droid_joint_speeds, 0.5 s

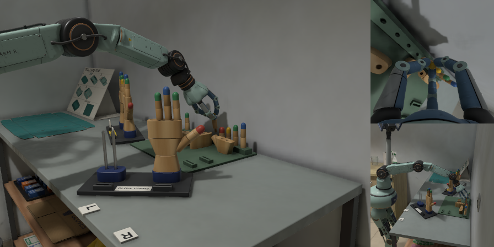R joints -5 66 40 -23 34 92, 843 20 124, 61 -16 -78, 20 -92 35, 10, tips 0 -13 145, 11 6 144, -13 8 145. Torso joints 313. Base. Camera 24 -882 372, 59 78 -22, 79 -61 -3

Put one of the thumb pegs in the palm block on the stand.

[0.12, -0.42, 0.42, 0.42, 0.31, -0.97, 0.87, 0.000, 0.000, 0.000, 0.000, 0.000, 0.000, 0.000, 0.000, 0.000, 0.000, 0.000, 0.000, 0.000]
